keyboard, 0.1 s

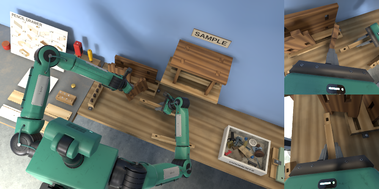R 235 1476 708, -58 79 23, 36 0 93, 22. L 57 1353 784, 48 80 35, 60 -1 -80, 0. Base. Camera 1541, 8 88 47, 100 -9 0

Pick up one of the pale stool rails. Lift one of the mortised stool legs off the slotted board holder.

R> x22 L> d2 w2 i1 e1 l1
